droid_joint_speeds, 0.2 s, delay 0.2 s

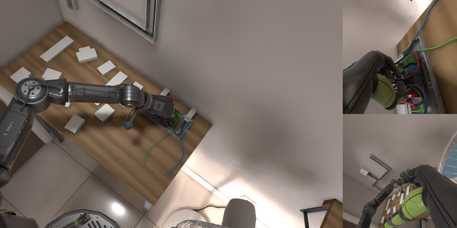R joints -6 68 40 139 -55 41 -109, 307 -169 384, -11 99 -1, 99 11 -1, 96, tips 15 -12 123, 21 106 124, 4 106 125, -13 107 122, -28 104 102. L joints 86 44 -97 76 81 -33 -27, 665 235 59, 41 22 -89, -56 82 -6, 0, tips 18 -35 106, 19 -57 108, 6 -43 74, -10 -40 66, -22 -40 59. Torso joints 401. Base. Camera 321 -88 1043, 33 27 -90, 80 -59 11

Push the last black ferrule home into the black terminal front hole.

[0.00, 0.00, 0.00, 0.00, 0.00, 0.00, 0.00, 0.00, 0.000, 0.000, 0.000, 0.000, 0.000, 0.000, 0.000, 0.000, 0.000, 0.000, 0.000, 0.000, 0.000, 0.000, 0.000, -0.09, -0.07, 0.16, -0.25, 0.38, -0.20, -0.34, 0.99, 0.000, 0.019, 0.000, 0.005, 0.013, -0.004, 0.000, 0.000, 0.000, 0.000, 0.000, 0.000, 0.000, 0.000, 0.000, 0.000, 0.000, 0.000, 0.00]
